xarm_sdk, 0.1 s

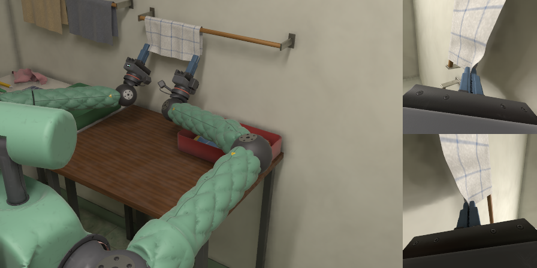R 990 212 321, 67 0 74, -74 0 67, 2. L 985 440 322, 67 0 74, 74 0 -67, 2. Camera -357 -710 903, 73 48 -48, 56 -83 2
right.set_servo_cartesian([990.1, 212.0, 321.2, 42.0, 0.2, 89.9])
right.set_gripper_position(14)
left.set_servo_cartesian([984.7, 439.8, 322.2, -42.2, -0.1, -90.0])
left.set_gripper_position(14)

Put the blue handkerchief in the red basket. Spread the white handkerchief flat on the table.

right.set_servo_cartesian([977.5, 211.9, 330.1, 46.1, 0.1, 89.9])
right.set_gripper_position(22)
left.set_servo_cartesian([973.6, 440.5, 330.6, -45.9, 0.0, -90.0])
left.set_gripper_position(22)
